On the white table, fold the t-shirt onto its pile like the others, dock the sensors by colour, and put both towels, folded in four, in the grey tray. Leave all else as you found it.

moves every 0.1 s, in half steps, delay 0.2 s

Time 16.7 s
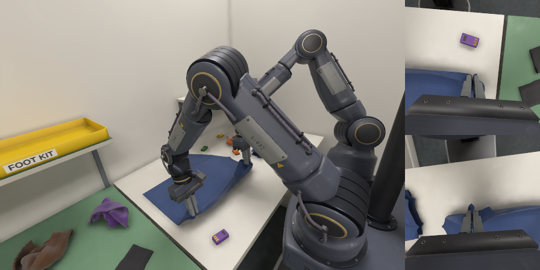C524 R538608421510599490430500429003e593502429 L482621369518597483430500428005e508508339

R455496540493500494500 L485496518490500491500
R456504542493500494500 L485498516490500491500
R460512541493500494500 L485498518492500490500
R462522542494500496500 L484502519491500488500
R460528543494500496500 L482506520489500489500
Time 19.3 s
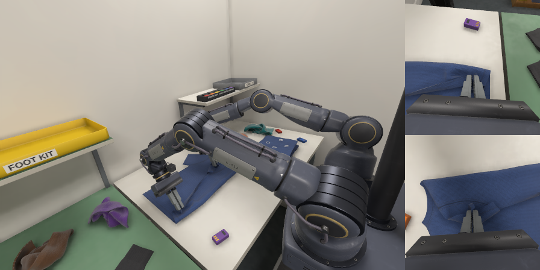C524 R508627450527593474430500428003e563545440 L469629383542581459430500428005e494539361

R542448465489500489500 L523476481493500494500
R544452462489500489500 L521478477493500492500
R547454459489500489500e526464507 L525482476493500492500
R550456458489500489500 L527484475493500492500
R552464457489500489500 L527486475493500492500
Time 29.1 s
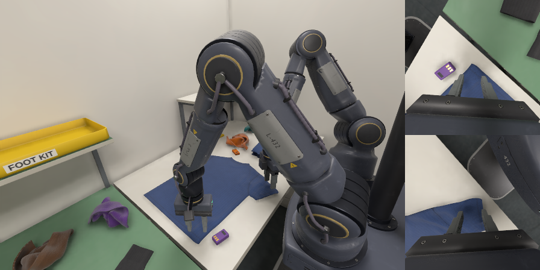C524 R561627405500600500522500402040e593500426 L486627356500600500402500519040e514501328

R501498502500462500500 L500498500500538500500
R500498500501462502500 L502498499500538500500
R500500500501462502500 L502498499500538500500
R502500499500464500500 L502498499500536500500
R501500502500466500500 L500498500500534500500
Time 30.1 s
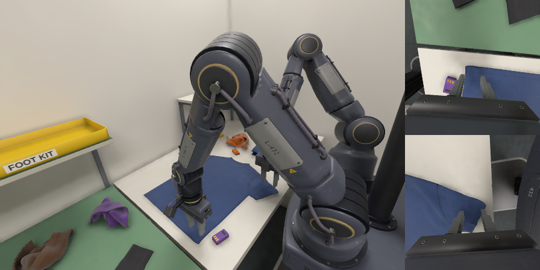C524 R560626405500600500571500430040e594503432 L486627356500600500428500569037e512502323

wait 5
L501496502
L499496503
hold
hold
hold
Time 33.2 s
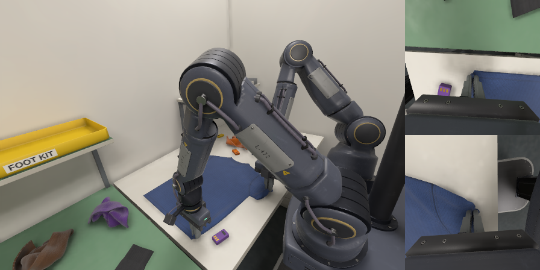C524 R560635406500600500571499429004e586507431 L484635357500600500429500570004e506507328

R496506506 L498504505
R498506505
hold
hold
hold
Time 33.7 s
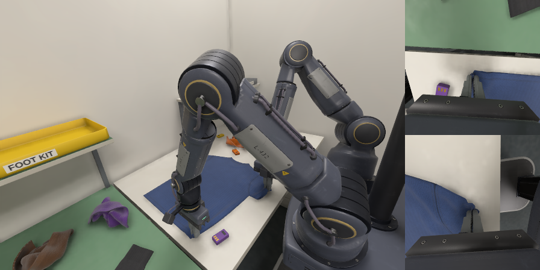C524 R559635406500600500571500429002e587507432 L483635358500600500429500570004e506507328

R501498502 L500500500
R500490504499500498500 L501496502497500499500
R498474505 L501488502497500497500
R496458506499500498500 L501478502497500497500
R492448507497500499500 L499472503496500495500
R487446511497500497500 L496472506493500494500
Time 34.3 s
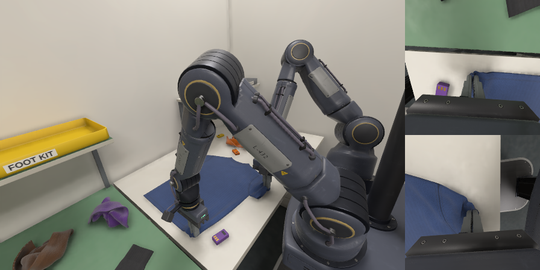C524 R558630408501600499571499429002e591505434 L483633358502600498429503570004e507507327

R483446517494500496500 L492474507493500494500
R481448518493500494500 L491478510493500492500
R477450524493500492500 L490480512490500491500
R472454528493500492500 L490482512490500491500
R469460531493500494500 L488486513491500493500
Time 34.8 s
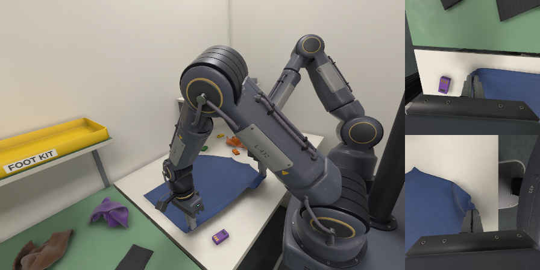C524 R553615413506600494571491430002e601503439 L480626361509599491430513570004e506507328

R467466532493500494500 L488490513491500493500
R466474534493500492500 L489492515490500491500
R464482535490500491500 L490494512492500490500
R460484536490500491500 L490496512492500490500
R459488539490500491500e469538526 L489496511491500493500
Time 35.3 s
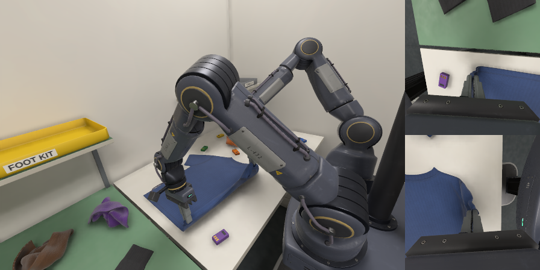C524 R544608420512598487570482431002e600507444 L477624364517597484431523569004e503510333

R460490541490500491500 L487496511490500491500
R460496543490500491500 L487496511490500491500
R462502540490500491500 L489498511490500491500
R463510537489500489500 L492498512491500493500
R463518539489500489500 L492500512491500493500
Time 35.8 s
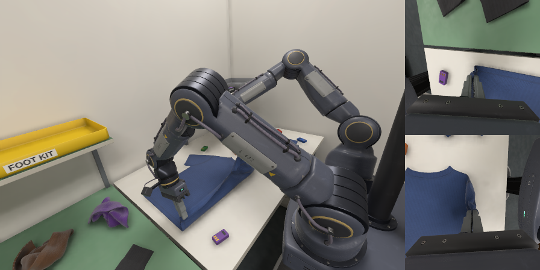C524 R533607431521595479568470433002e592517449 L474624367524594476433534566004e499516338

R463524539491500488500 L492502512492500490500
R466528536492500490500 L491504510492500490500
R467530532491500493500 L489506511490500491500
R471534530493500494500 L489508511490500491500
R473536529493500494500 L492510512490500491500
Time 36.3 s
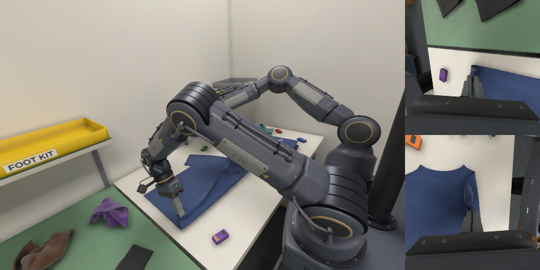C524 R524613440530591470564458436002e580532452 L471625370532589469436545563004e496523344

R474542527496500495500 L489510511491500493500
R477548525496500495500 L490512512491500493500
R480546520496500495500 L490512512493500492500
R485542516496500495500 L493512509493500492500
R492530512 L494510507
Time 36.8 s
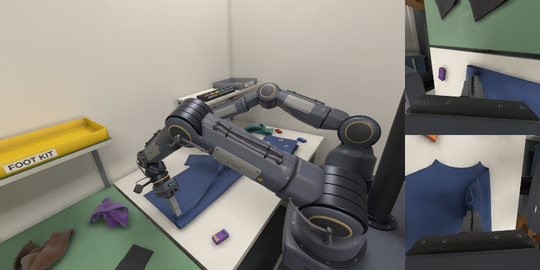C524 R517624447534588466562452438002e570548450 L468628373539584462440554559004e492533351

R496520508498500501500 L497506503497500497500
hold
hold
hold
hold
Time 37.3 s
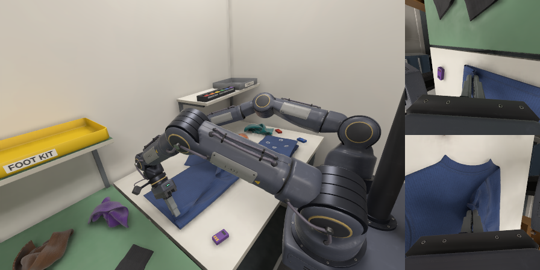C524 R515629449535587465562450439002e567554449 L467629374541582460442557558004e491538353

R502500499500500500510 L503498501501502502505
R502500499505500502507 L503500501504500505500
R502502499509500507515 L501500502510500509512
R500500500511500511500 L500500500513500512500
R501500502511500513514 L500498500514500514508
R501500502511500513500 L500500500511500513500
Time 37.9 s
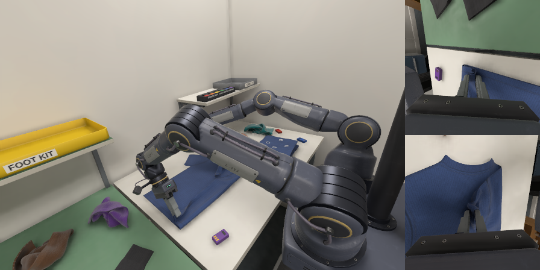C524 R515629449531590469564456437016e569550450 L466630375536586464439551561016e492534351

R501500502511500511500 L500500500511500513500
R500502500509500507500 L501500502510500509500
R500500500507500506500 L501498502507500506500
R501502502507500508500 L501502502507500508500
R500504504511500511504 L499502503511500511503e510480492
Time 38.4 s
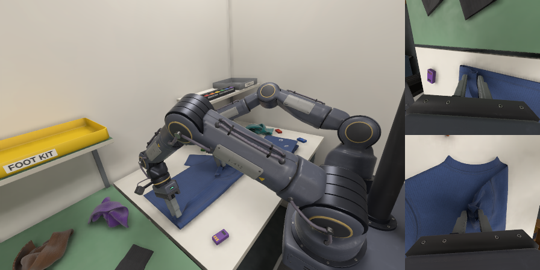C524 R514630449524594477567467433026e572544451 L466630375528592472435539565024e494528347

R498504505514500514500 L499502503514500514500
R495502504514500516505 L497502503516500515505
R494502507516500515500 L497502503517500517500
R492502507516500515500 L496502506517500517500
R488502513514500514500 L496502508516500515500
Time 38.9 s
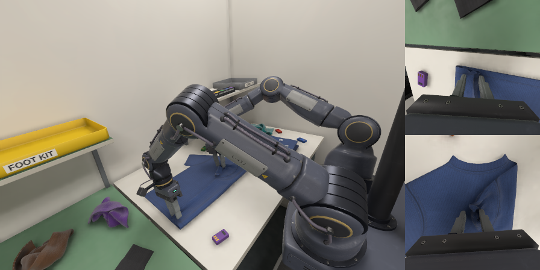C524 R513631451512599488570483430031e576537451 L465631376516597484431523569029e496522343

R482502522511500513500 L493500509514500514500
R470500535511500511500 L481500518513500512500
R458498543511500511500 L469500531511500511500
R455498547511500511500 L458500543510500509500
R458498543513500512500 L453498552508500510500
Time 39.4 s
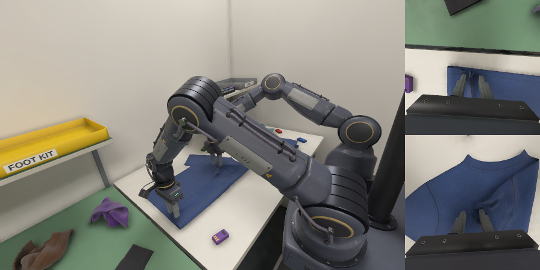C524 R506631458501600499571498429031e575537450 L461632380504600496429506570029e497519340

R465490539514500514500 L455494547508500510500
R470484533514500516503e500500500 L460486543510500509500
R473476531516500515500e504494500 L463476537510500509500
R476472528516500515500e503488497 L463470537510500509500
R474472529517500517500 L463470537510500509500
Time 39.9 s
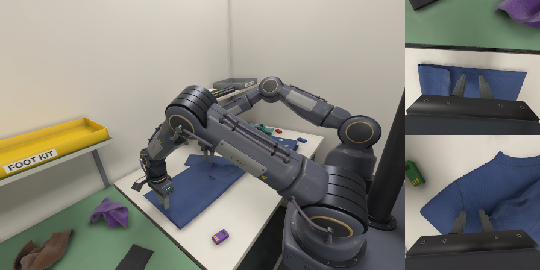C524 R497629468489599511570515430031e574538450 L449629392497600503429495570029e495524344

R473476531517500517500 L463472537510500509500
R468482535516500515500 L461478538508500510500
R467486538514500516500 L462484540508500510500
R466492536514500514500 L465490537507500508500
R470492535513500512500 L468492533507500506500
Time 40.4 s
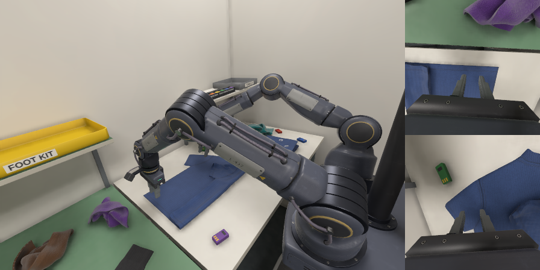C524 R489624476476594524566534434034e573536448 L439624402489599511430484570029e494527347

R479496525508500510500 L479496523504500505500
R487496516505500507500 L488498513503500503500
R496498508 L496498506
hold
L502498499
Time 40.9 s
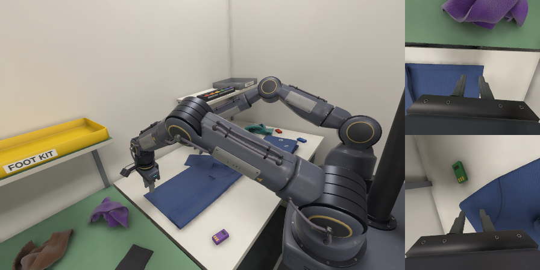C524 R483623482469590531564543436034e572538447 L433623407486598515431479569029e493531349

hold
R500498500
R493500505 L497500503
R486502509 L490506508
R477508519499500498500 L484514514497500499500
R472512523497500497500 L480520516497500497500
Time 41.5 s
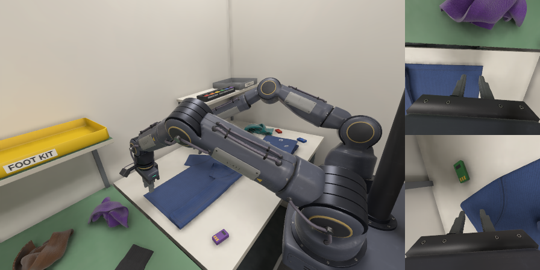C524 R482623483469590531564544436034e571540447 L432624408486598515431479569029e492532350

R474518521497500497500 L484524514497500497500
R480522516 L490526508
R490528508 L497530503
R496532506500500500500 L500532500500500500500
R501528502 L502526499
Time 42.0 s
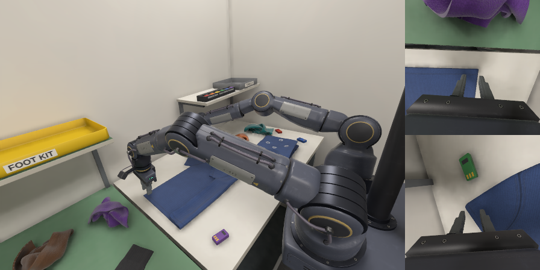C524 R476629488471591529565541436034e565554446 L428630411487598513430482569029e490542355

R502520499 L502516499
R504510499500500500500 L504508499500500500500
R507508495497500499500 L505506496
R510510492496500495500 L508506493497500499500
R513510489495500493500 L511506489497500497500
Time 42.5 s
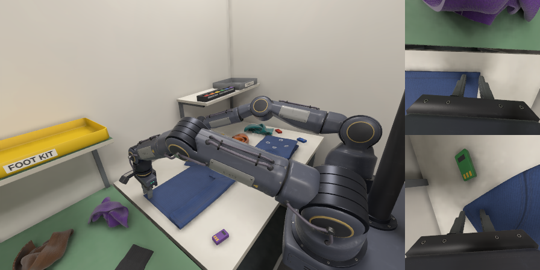C524 R476632488471592528564540435034e564557446 L428634411488598513430482569029e489544355

R517510483493500492500 L517506487496500495500
R520510480490500491500 L520506484496500495500
R524510478488500490500 L523506481496500495500
R525510476487498488500 L522506479494500496500
R527510475487498488500 L523506476494500496500
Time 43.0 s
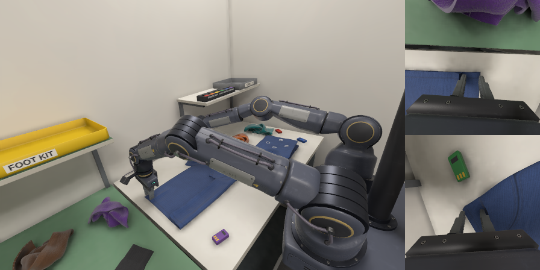C524 R479633484478595521567530432034e564557446 L432634407491599509430487570029e490542354

R527510475486500486500 L525506476493500494500
R527510475486500486500 L525506476495500493500
R526510473486500486500 L525506476495500493500
R526510473489500487500 L525506476493500494500
R525508476489500487500 L524506478494500496500
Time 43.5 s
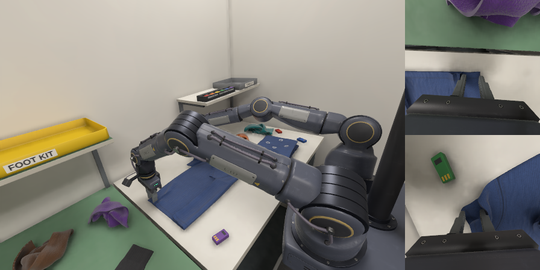C524 R485634479488599511570516430034e563558446 L437635403495600505429493570029e490538352

R523508476489500489500 L523506481496500495500
R522508479489500489500 L521504482496500495500
R519508482490500491500 L517504483496500495500
R516506486493500494500 L515504488497500497500
R513506489496500495500 L512504491
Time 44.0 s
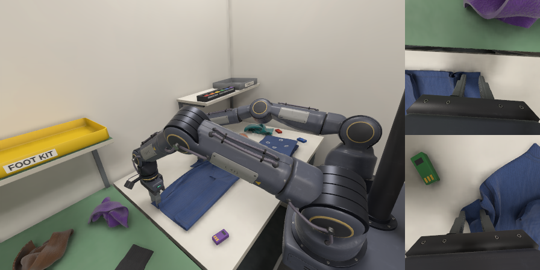C524 R489635474498600502571503429034e562560445 L441635398499600501429498571029e491536351

R510506492 L511504494
R506504493
hold
hold
hold
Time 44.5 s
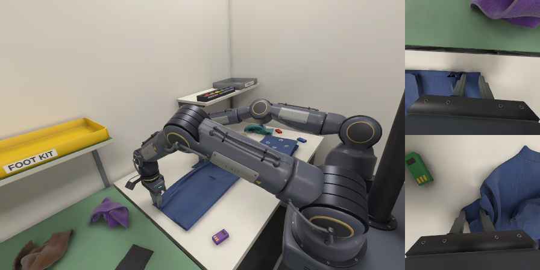C524 R491635473500600501571501429034e563560445 L442635397500600500429499570029e491535350

R505504496497500499490 L504504499499500498494
R505504496497500499490
R503504497500500500490 L504504499500500500500
R503506497500500500497
R504506499500500500504 L502504499
hold
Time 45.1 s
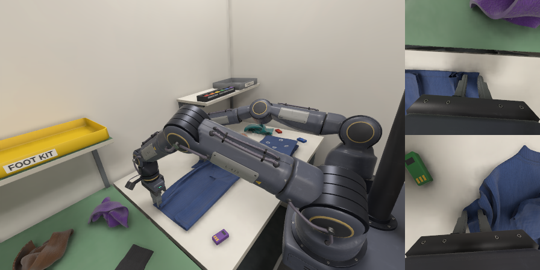C524 R491635473500600500570500429025e563560445 L442635397500600500429500570023e491535350

hold
hold
L502504499500500500503
hold
R505504496499498498492 L502504499500500500495
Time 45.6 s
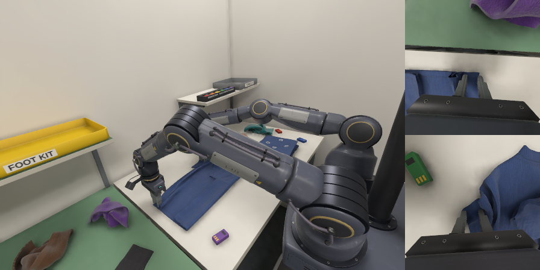C524 R491635473500600500570500429028e563560445 L442635397500600500429500570023e491535350

hold
R505504496500500500490 L502504499500500500490
hold
L504504499500500500504
R504506499500500500504
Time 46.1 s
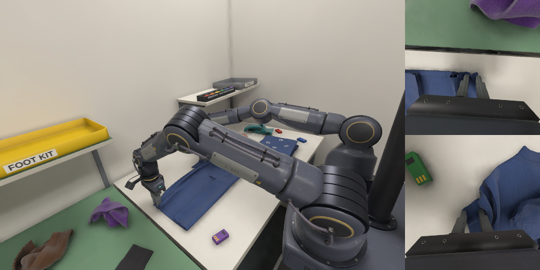C524 R491635473500600500571500429019e563559445 L442635397500600500429500570016e491536351

hold
hold
hold
hold
R504504499499500498492 L504504499500500500492
L502504499
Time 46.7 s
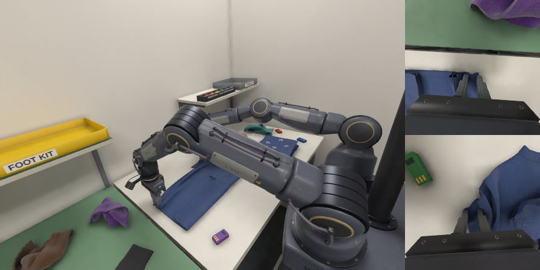C524 R491635473499600500571501429023e563559445 L442635397500600500429500570020e491536351

R503506497
hold
hold
L502504499500500500503
R505504496500500500495 L503504501500500500497
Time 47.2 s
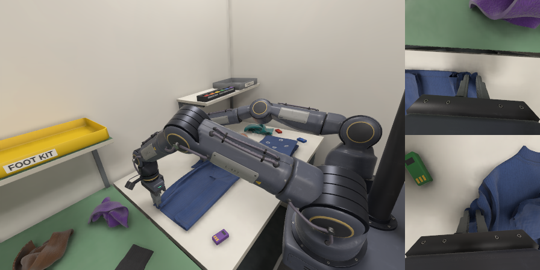C524 R491635473500600500571500429015e563560445 L442635397500600500429500570012e491536351

hold
hold
hold
R505506496499500498497 L504504499500500500497
hold
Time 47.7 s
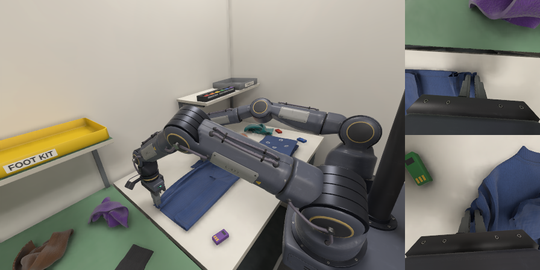C524 R491635473500600501571501429010e563559445 L442635397500600500429500570009e491536351

R505504496500500500503 L502504499500502500504
hold
R506506498498500501495 L502504499500500500495
hold
hold
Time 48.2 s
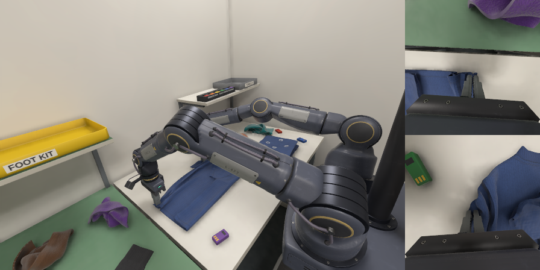C524 R491635473500600501571501429005e563559446 L442635397500600500429500571003e491536351

hold
hold
hold
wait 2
R500500500503498501500 L501500502501500502500
R495492504507498506500 L496496506503498503500
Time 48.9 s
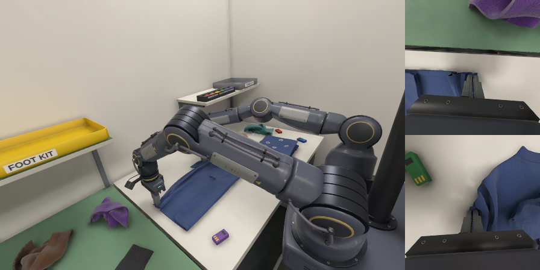C524 R491635473499600500571500429003e563559446 L442635397500600500429500570002e491536351

R486478509513496512500 L488490509504496505500
R481462513517496517500 L485482512504494505500
R478452515520496520500 L484478514507496506500
R480450516520496520500 L486480514507496508500
R482450515518496521500e524456508 L487484511507498508500
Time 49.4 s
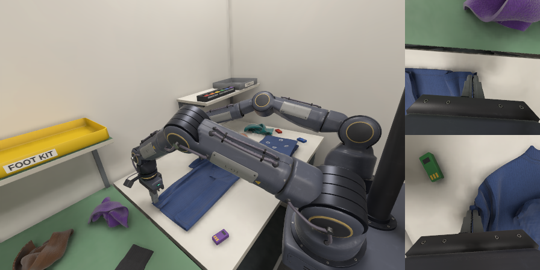C524 R487629475488599511572516432003e567549447 L438632400496600503427495568002e491535351

R484448514518498521500 L489486511507498508500
R490456512515500518500 L491490510507500508500
R494466507511500511500 L494492507
R499484503504500505500 L499496503503500503500
hold
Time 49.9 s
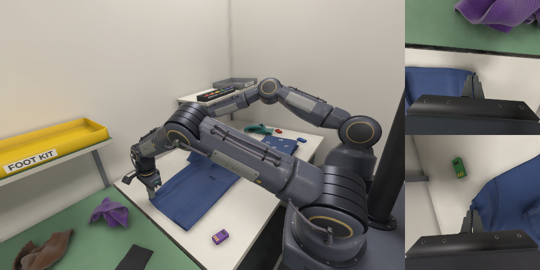C524 R483617479473593524569536437003e572538448 L435629403490599509427487567002e492533350

hold
hold
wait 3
R505494496 L504496499
R508488493503500501500 L505492496501500502500
R517478487503500503500 L507486495504500505500
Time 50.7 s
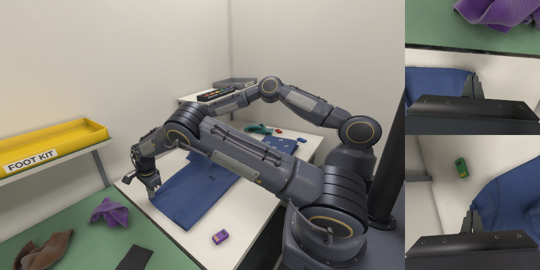C524 R483617479473593525568537437003e572537448 L435629403490599510427486567002e492533350

R523470481 L510482492507500506500
R529466474501500504500 L513480489507500508500
R533468468503500503500 L514482486507500508500
R538474464503500503500 L515484488508500510500
R539480462503500503500 L516488486508500510500
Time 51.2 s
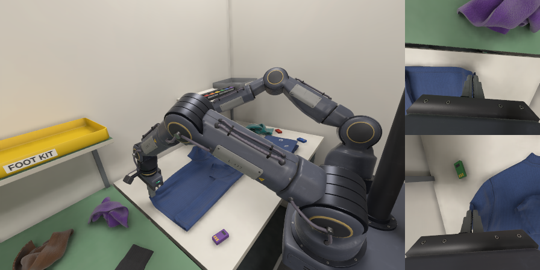C524 R489610473470592527567540438003e578527446 L438626401484598515428479566002e494526345

R541486461 L516492486507500508500
R543488461501500502500 L516494486507500508500
R545490460501500504500 L516494486508500510500
R542494459503500503500 L517494487510500509500
R543502461 L517496487510500509500
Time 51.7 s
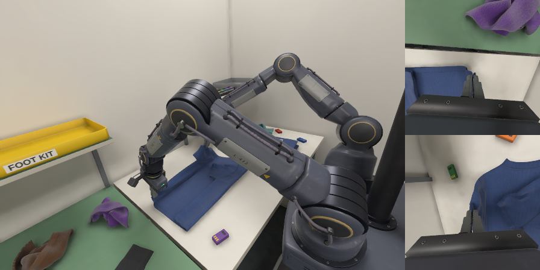C524 R499606463468590529566543439003e586515442 L441624397477595521430469564002e498519340

R540508459503500501500 L516498486507500508500
R542516463 L517500487507500508500
R541522461501500504500 L515502488508500510500
R538526464501500504500 L515504488508500510500
R537528467 L515506488508500510500
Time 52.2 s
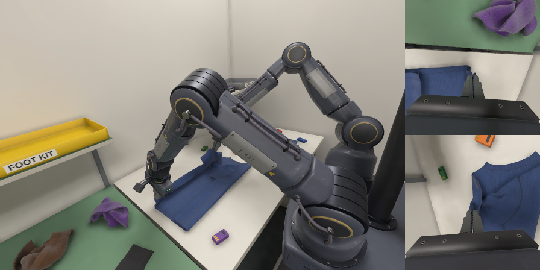C524 R509609453466589531565546440003e590507436 L445624394469591528433458561002e501514337

R534532470503500501500 L514508486508500510500
R533536473503500503500e485498476 L515510488510500509500
R529540474503500503500 L515510488509500507500
R526544478 L515510488507500508500
R522544479503500501500 L515510488507500508500
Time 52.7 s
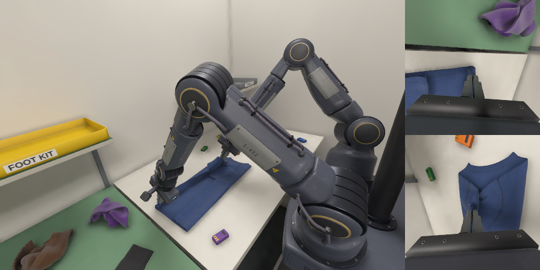C524 R518618446464588533564548441003e587505429 L448626391463586535437449558002e503512338

R520538484 L514510491505500509500
R515530488501500502500 L509508490504500505500
R508520493 L507504495503500503500
R505508496
L502500499
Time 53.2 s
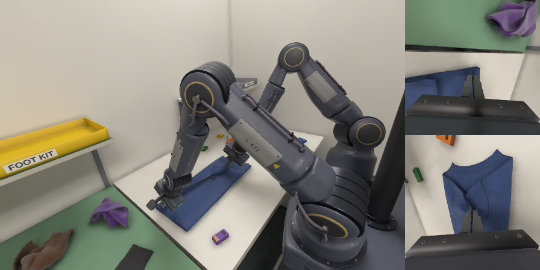C524 R521628442464587533564549441003e581508424 L451629389458582539439443555002e505512342

R503498501
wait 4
R501498502
hold
R500498500501500502500
R502498499
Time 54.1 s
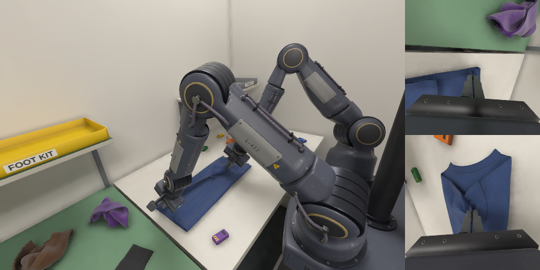C524 R521628442464587533564549441003e581508424 L451629389458582539439443555002e504512342

hold
hold
R502500499500500500510 L502498499500500500510
R504500499496500495507 L504500499494500496507
R505500496492500490515e501500504 L504500499490500491514
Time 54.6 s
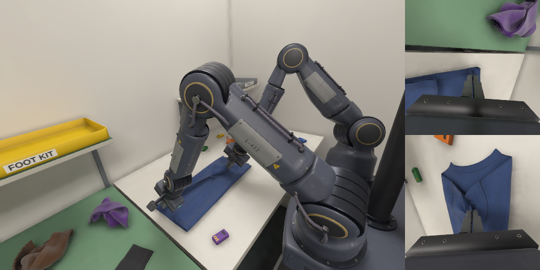C524 R521628442463587534564550441003e581508424 L451629389458582539439443555002e504512342

R505500496489500489500 L502498499489500487500
R505500496489500489513 L501498497489500487516
R507500497489500489500 L504500499487500488500
R507500495489500489506 L506500498489500487516
R507500495490500491500 L504500499492500490500
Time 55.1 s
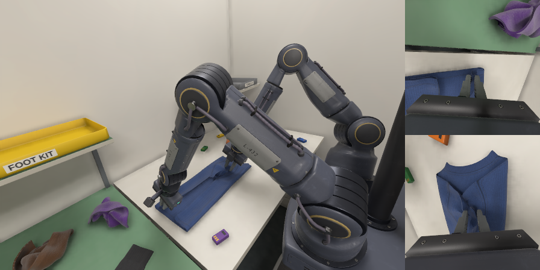C524 R522628442472592526568538438026e583509430 L451630388467589530434455560018e502513338

R505500496493500492500 L503500497493500492500
R505502496490500491500 L506502498490500491500
R504504494487500488503 L506504498487500488503
R507506495486500484500 L507504495485500482500
R509504495485500482500 L507504495482500481500
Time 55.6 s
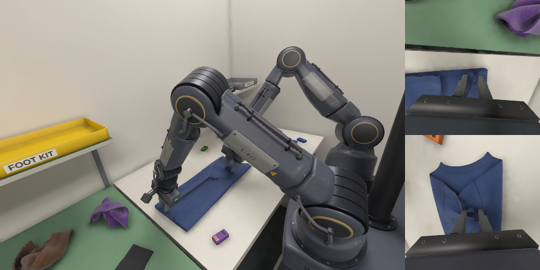C524 R523629440481597518571526434030e585512438 L452630388476595522430467564027e500515337

R512502491483498483500 L508504493482500481500
R513502489484500485500 L511502494483500483500
R523502481489500487500 L516500486486500484500
R534502470492500490503 L524498478488500485503
R545500460493500494500 L538500464489500487500
